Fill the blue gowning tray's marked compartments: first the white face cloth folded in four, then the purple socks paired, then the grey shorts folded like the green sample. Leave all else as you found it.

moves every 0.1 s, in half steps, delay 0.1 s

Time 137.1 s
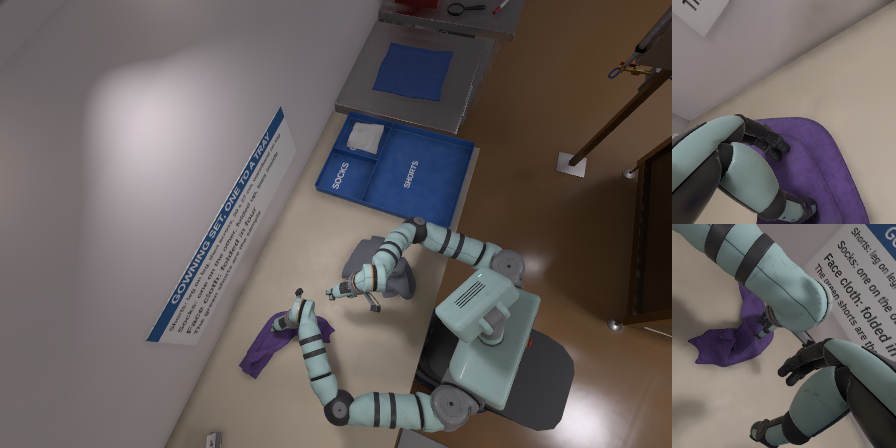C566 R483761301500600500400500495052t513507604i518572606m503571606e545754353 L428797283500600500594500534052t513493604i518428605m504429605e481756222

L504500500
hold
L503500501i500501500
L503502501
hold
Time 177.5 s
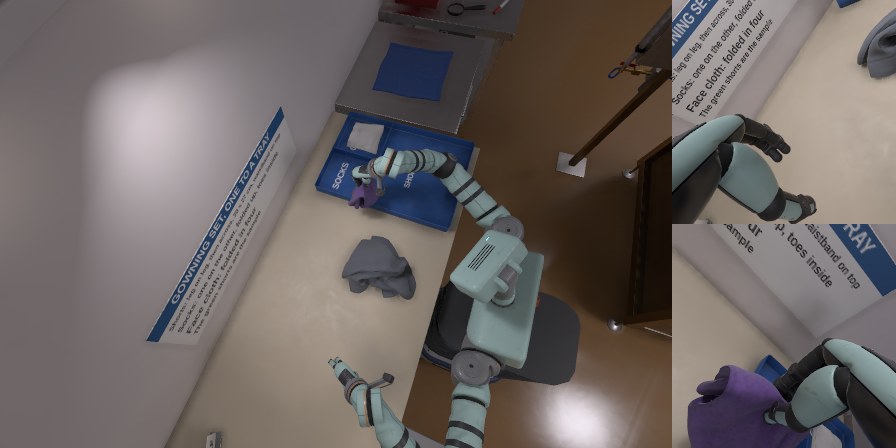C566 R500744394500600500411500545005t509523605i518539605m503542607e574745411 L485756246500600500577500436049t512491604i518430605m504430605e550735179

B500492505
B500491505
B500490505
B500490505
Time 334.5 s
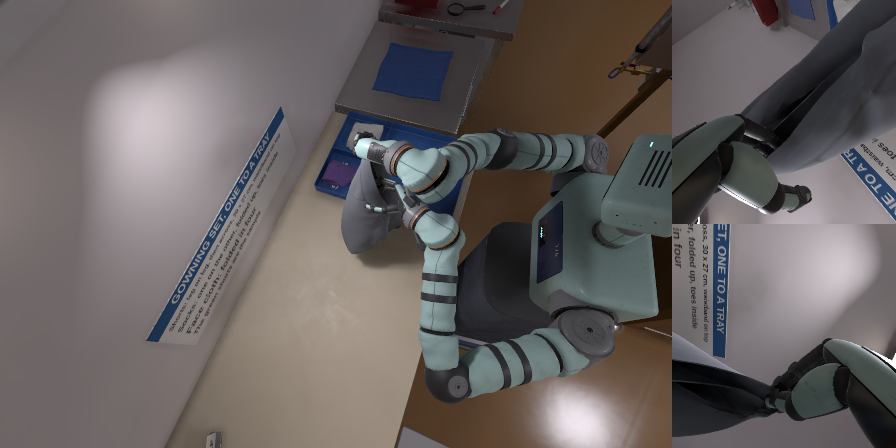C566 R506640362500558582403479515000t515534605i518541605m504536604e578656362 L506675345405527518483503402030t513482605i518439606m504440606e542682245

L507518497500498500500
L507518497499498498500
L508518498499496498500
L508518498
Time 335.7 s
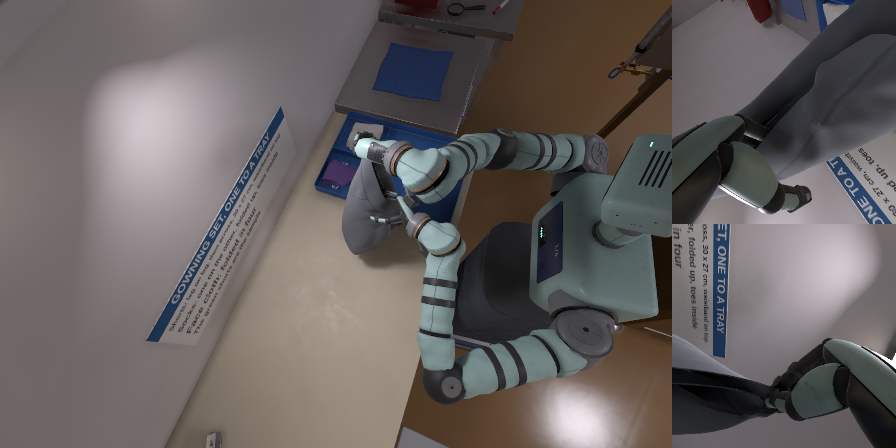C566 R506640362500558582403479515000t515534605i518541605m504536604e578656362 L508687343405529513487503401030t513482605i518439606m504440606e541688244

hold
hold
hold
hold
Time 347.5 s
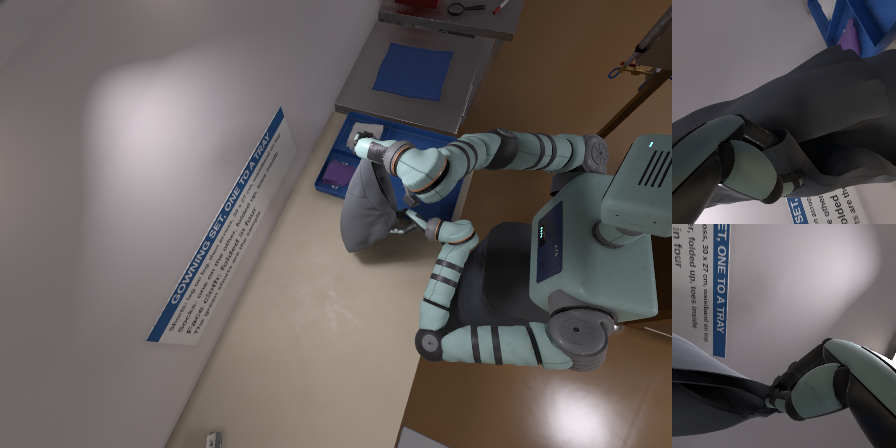C566 R506640362500558582403479515000t515534604i518541605m504536604e578656362 L522725345413545481531521407005t513469604i518451605m504451605e544720264

L507502505514494502500
L509502505513494500500
L509502505512494501500
L506500504509494500500
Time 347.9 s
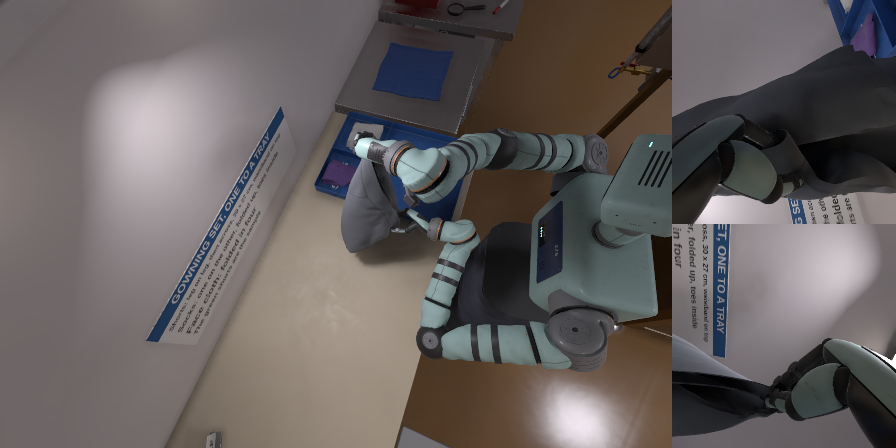C566 R506640362500558582403479515000t515534604i518541605m504536604e578656362 L523726346413546481535531412005t513469604i518451605m504451605e546724265

L506500504507496501500
hold
hold
hold
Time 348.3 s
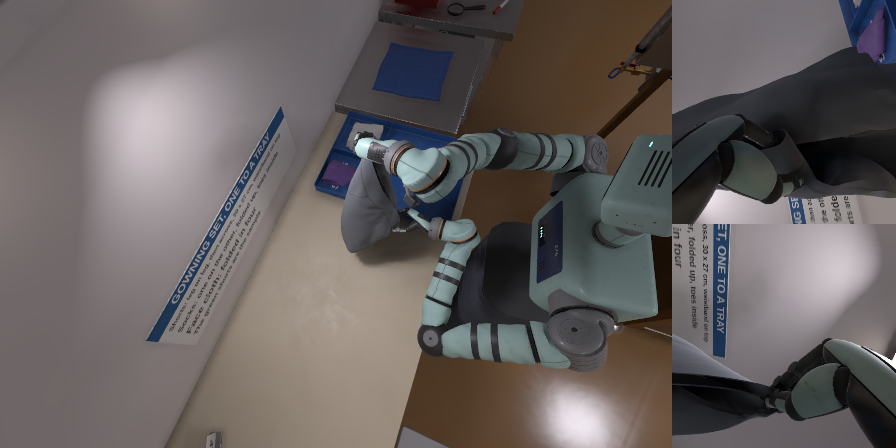C566 R506640362500558582403479515000t515534604i518541605m504536604e578656362 L523726347414547481537534413005t513469604i518451605m504451605e546726266

hold
Lt500494498i500504498m500502499
Lt502481492i499513494m500507497
Lt504469482i499521489m500511494
Lt506466477i499524486m501512493
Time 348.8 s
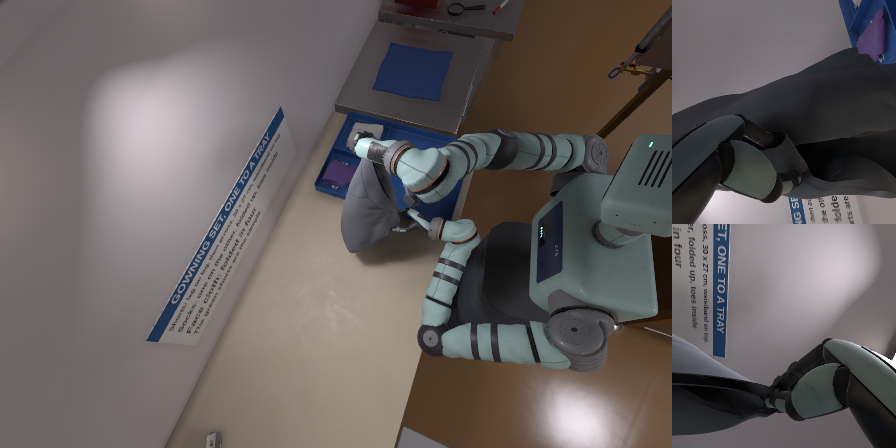C566 R506640362500558582403479515000t515534604i518541605m504536604e578656362 L523726347414547481537534413000t513466603i517453604m503454604e546726266

Lm501510494
hold
Li499525486
Lt505467478m499510495
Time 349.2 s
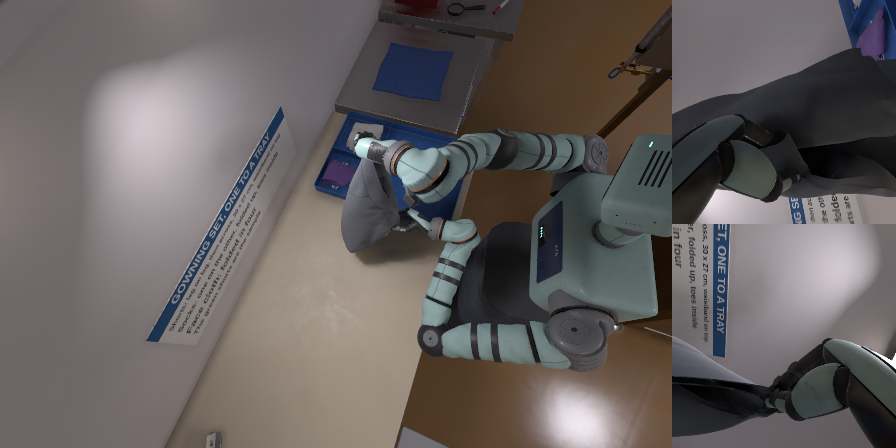C566 R506640362500558582403479515000t515534604i518541605m504536604e578656362 L523726347414547481537534413000t513464602i517453604m505456603e546726266

hold
Lt506466477
Li499526485
hold
Lm498510495
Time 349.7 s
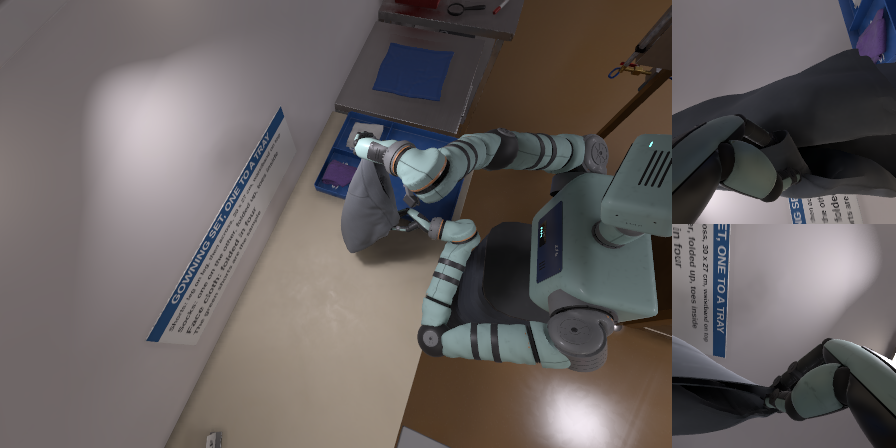C566 R506640362500558582403479515000t515534604i518541605m504536604e578656362 L523726347414547481537534413000t513464603i517453605m506456603e546726266

hold
hold
Lt506465477m501510494
hold
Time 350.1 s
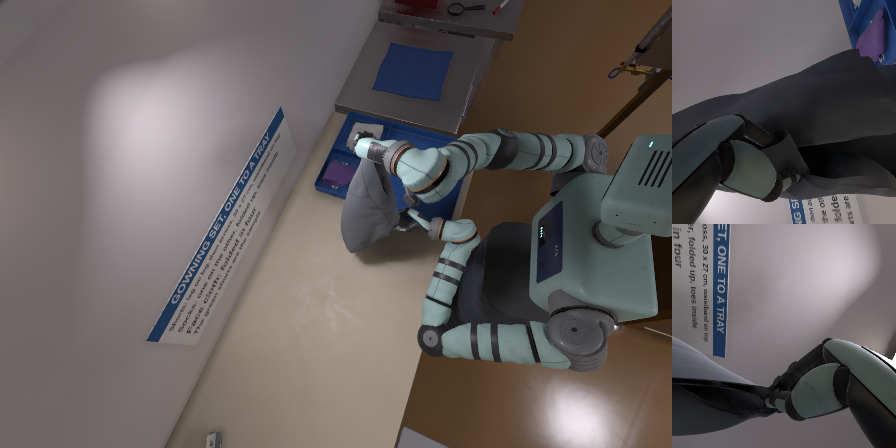C566 R506640362500558582403479515000t515534604i518541605m504536604e578656362 L523726347414547481537534413000t513464603i517453605m502457603e546726266

Li498527485
hold
Lm499511494
Lt505465476
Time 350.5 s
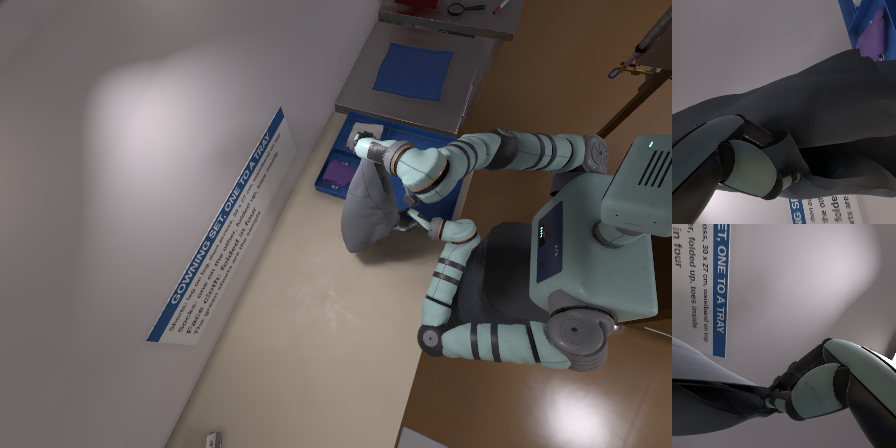C566 R506640362500558582403479515000t515534604i518541605m504536604e578656362 L523726347414547481537534413000t514464603i518453605m505457604e546726266

hold
hold
Li497527484
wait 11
R505496502499500503500 L499494489498502501500
R506496504496498506500 L493490477497504499500
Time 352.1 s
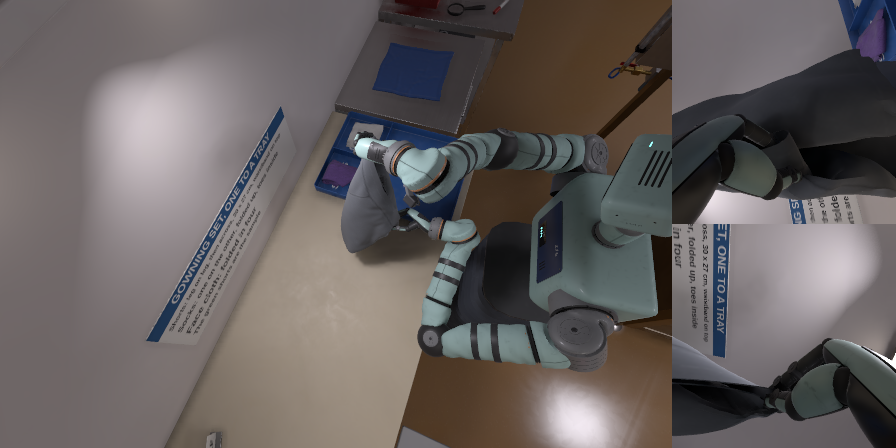C566 R506640362500558582403479515000t515534604i518541605m504536604e578656363 L523726346414547482537534413000t514464603i518453605m505457604e546725265

R504498505493496508500 L486486467496504500500
R501500506491494509500 L483482461496506502500e489466445
R502498508490494512500 L479480457496508500500e489456436
R502498508488494512500 L476478451494508501500e494452432
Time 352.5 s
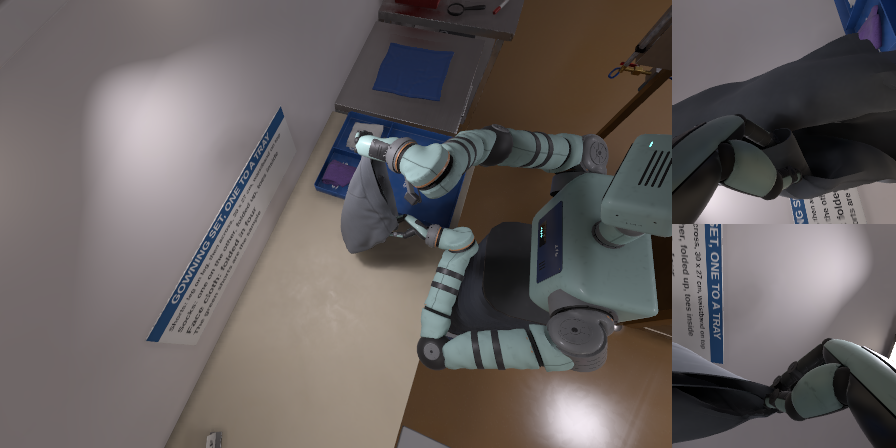C566 R505641363493562578404473513000t515534605i518541605m504536604e576658369 L519723339413546484532531411000t514464603i518453605m505457604e544719253

R500498509488494512500 L476476451494508501500
R498498510489494514500 L475474454494508501500
R499498512488494512500 L474472455494508501500
R500498513490494512500 L475470457494506501500
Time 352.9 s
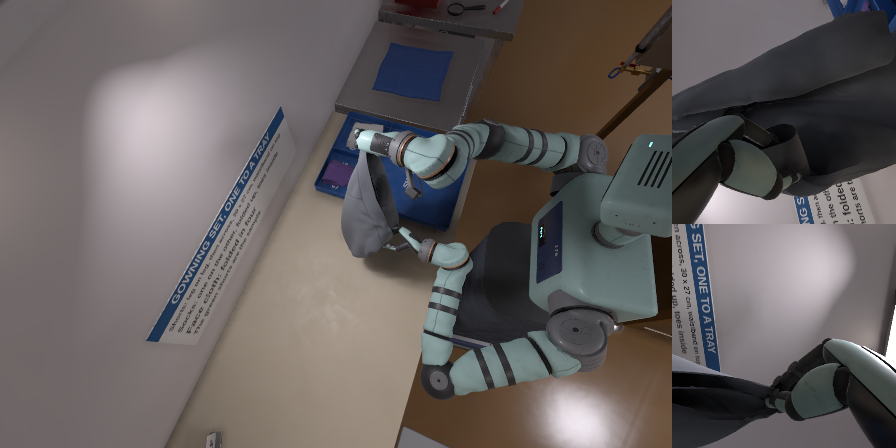C566 R504641365483567572407465511000t515534605i518541605m504536604e574661375 L513719328411545488526527407000t514464603i518453605m505457604e545708238

R496500515490494512500 L473468458494506501500
R494500514490494512500 L469468459494506501500
R494500514492494511500 L467466460496506500500e521450452
R494500514491494509500 L467464460496506500500e523450456
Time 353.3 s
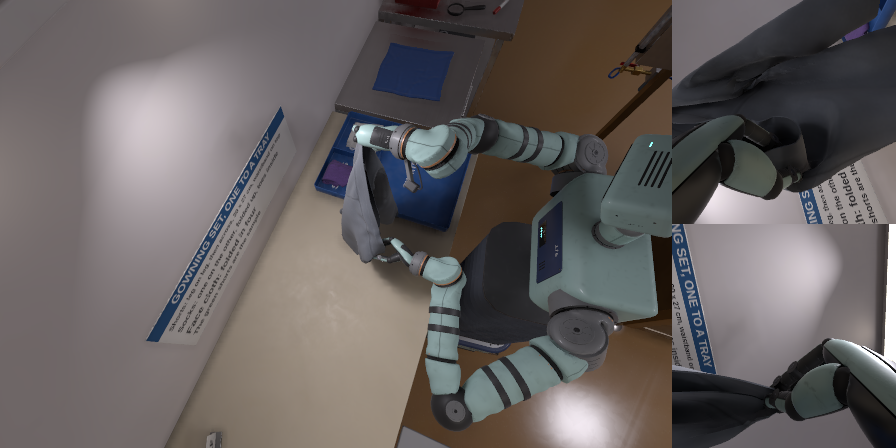C566 R501642367474571566410458510000t515534605i518541605m504536604e574664381 L506712318411544490522523405000t515464603i518453605m505457604e549698226

R493502517489496510500 L466462463496508502500e525456459
R493502517490496512500 L466464467496508502500
R492500520492494511500 L465460470494506501500
R490502520492494511500 L467460474494506501500
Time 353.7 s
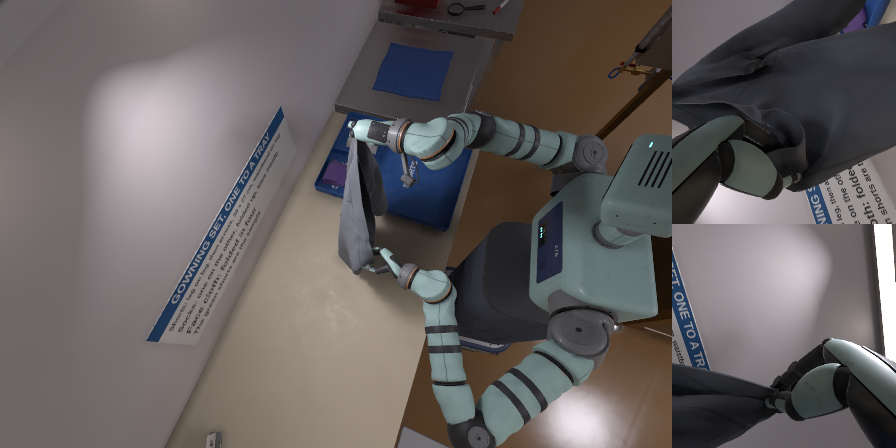C566 R498643370466573559413451509000t515534605i518541605m504536604e573667387 L498705310410543494516520403000t515464603i518453605m505457604e554689218

R490502520492494511500 L468460480496506500500
R489502519491494509500 L468458484496506500500
R488502521491496509500 L466456485496506502500
R488504521492496511500 L464454486496506502500
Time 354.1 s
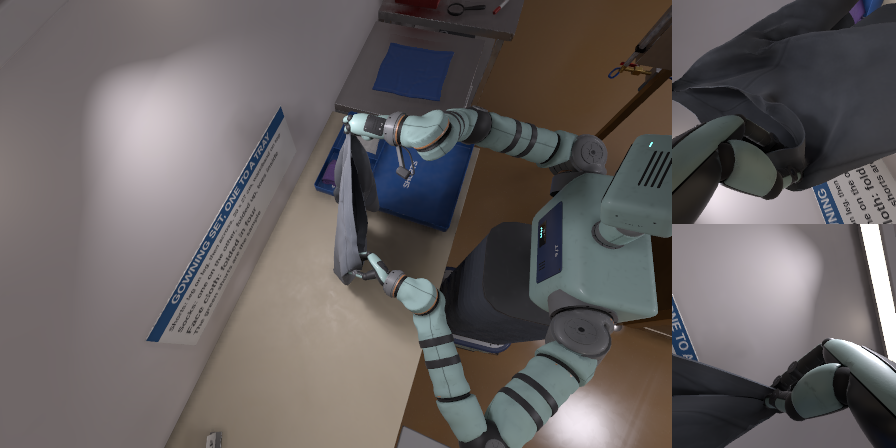C566 R495644374458574553416446509000t515534605i518541605m504536604e574669392 L489696306410543496512516402000t515464603i518453605m505457604e556682216

R486504522492494511500 L463452489496506502500
R485504525491494509500 L463450492496506502500
R485504525491494509500 L462450494495506503500
R484504526492496511500 L462452496494506501500
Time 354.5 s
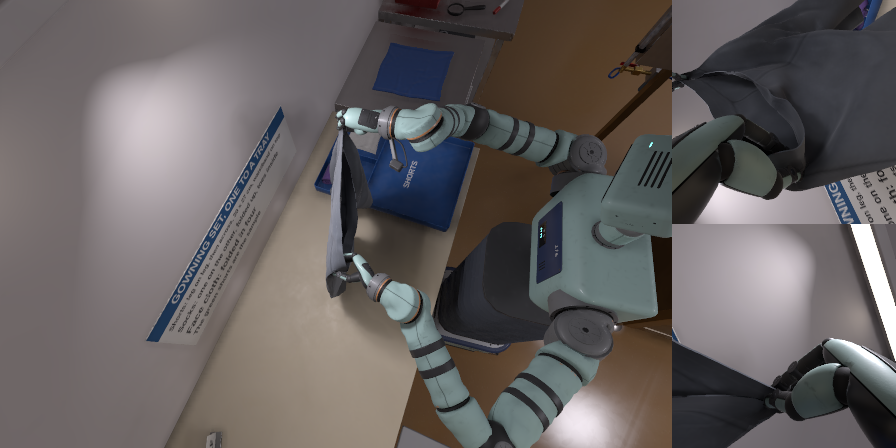C566 R490646379451574546420441510000t515534605i518541605m504536604e574672397 L480686303409542499507513401000t515464603i518453605m505457604e556676218

R484504526492496511500 L462450500496506500500i497528484
R484504526492494511500 L464450504496506502500
R482504527492494511500 L466454508495506503500
R482504527492494511500 L466454512495506503500
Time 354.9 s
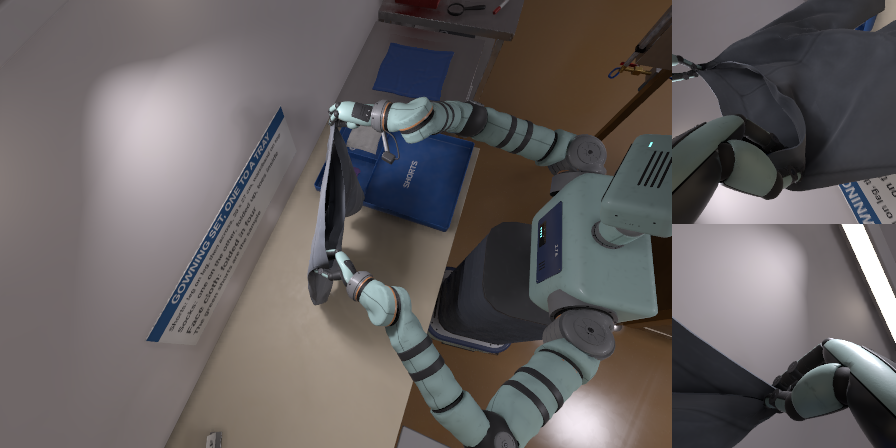C566 R485648384444572540424435511000t515534605i518541605m504536604e575675402 L471676303409542502502510400000t515464603i518453605m505457604e553671223

R483506528490494512500 L465454515496506502500
R483506528490496512500 L466456517496506502500
R480506528490494512500e505508520 L467456518495508503500
R481506529490494512500 L464456517495506503500
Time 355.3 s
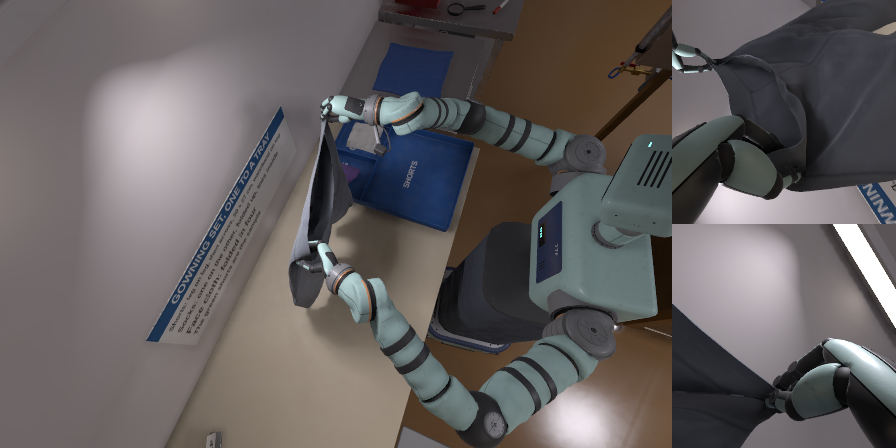C566 R480650389437570533429430513000t515534605i518541605m504536604e576678406 L462667307409542506497506400000t515464603i518453605m505457604e549669233

R481506529490494512500i495471481 L462454518495506503500
R479508530492494511500 L464456517495506503500
R480506528492494511500 L466460517496504502500
R484504526492496511500 L470464517496504502500
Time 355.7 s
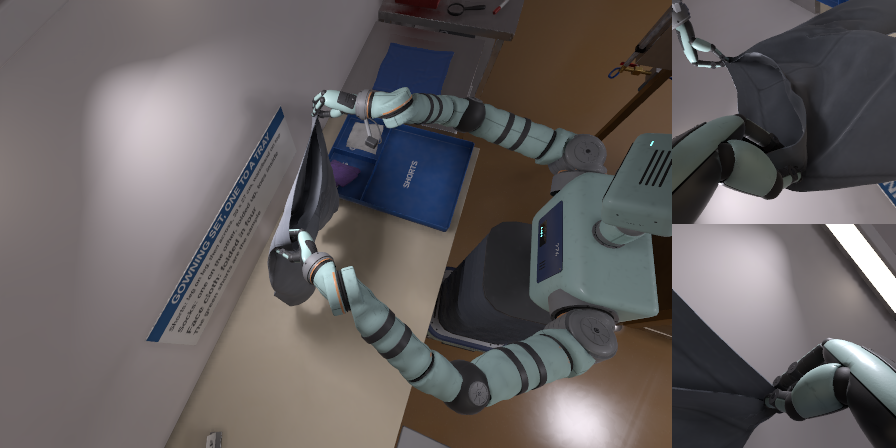C566 R474652395430567525434426514000t515534605i518541605m504536604e577680409 L453658311409541509491502400000t515464603i518453606m505457604e544667248

R488502521495496507500 L477470513496504502500
R494502514495498504500 L485478510
R499498507497500504500 L495488504499500503500
R504496503 L504494498
